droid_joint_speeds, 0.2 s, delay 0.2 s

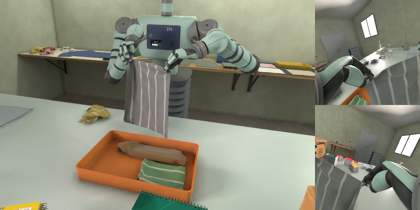R joints 33 9 -32 142 33 -137 116, 424 -68 317, 49 35 -80, 84 -42 34, 0, tips 6 43 100, 17 33 100, 4 47 106. L joints 44 51 -22 106 99 -61 37, 520 119 317, -3 -62 -79, -85 43 -31, 0, tips 12 -40 101, 18 -42 105, 3 -45 105. Torso joints 280. Base. Camera 1253 263 470, -90 -22 -37, -25 97 3

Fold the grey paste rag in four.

[-0.06, 0.11, -0.09, -0.05, -0.11, 0.16, 0.03, 1.00, 0.000, 0.000, 0.000, 0.000, 0.000, 0.000, 0.000, 0.000, 0.000, -0.10, -0.04, -0.02, 0.01, -0.12, 0.08, -0.03, 1.00, 0.000, 0.000, 0.000, 0.000, 0.000, 0.000, 0.000, 0.000, 0.000, 0.000, 0.000, 0.000, 0.00]
